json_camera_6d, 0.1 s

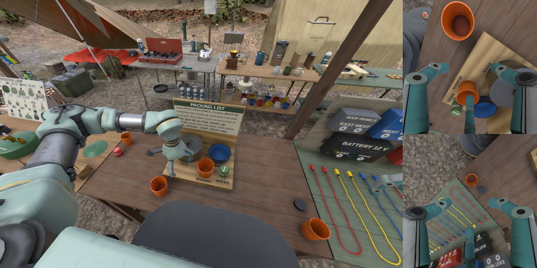R 463 151 308, 0 70 71, -13 -71 70, 77, tips 0 -47 147, 41 24 146, -40 23 146. L -106 131 598, 1 70 72, -74 -48 47, 87, tips 0 52 146, 44 -26 147, -44 -26 147. Base. Head 13 45. Camera 672, 0 -70 -71
{"right": {"position": [0.463, 0.151, 0.308], "rotation": [-0.991, 0.096, -0.091, -0.132, -0.707, 0.695], "gripper": 0.077, "thumb": [0.000, -0.047, 0.147], "index": [0.041, 0.024, 0.146], "middle": [-0.040, 0.023, 0.146]}, "left": {"position": [-0.106, 0.131, 0.598], "rotation": [-0.673, 0.533, -0.513, -0.740, -0.479, 0.472], "gripper": 0.087, "thumb": [0.000, 0.052, 0.146], "index": [0.044, -0.026, 0.147], "middle": [-0.044, -0.026, 0.147]}, "base": [0.000, 0.000, 0.000], "head": [0.219, 0.787]}

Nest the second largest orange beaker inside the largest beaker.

{"right": {"position": [0.463, 0.151, 0.308], "rotation": [-0.991, 0.096, -0.090, -0.132, -0.707, 0.695], "gripper": 0.078, "thumb": [0.000, -0.047, 0.147], "index": [0.041, 0.023, 0.146], "middle": [-0.040, 0.023, 0.146]}, "left": {"position": [-0.160, 0.159, 0.578], "rotation": [-0.673, 0.528, -0.518, -0.740, -0.479, 0.472], "gripper": 0.088, "thumb": [0.000, 0.053, 0.147], "index": [0.045, -0.026, 0.147], "middle": [-0.045, -0.026, 0.147]}, "base": [0.000, 0.000, 0.000], "head": [0.217, 0.787]}
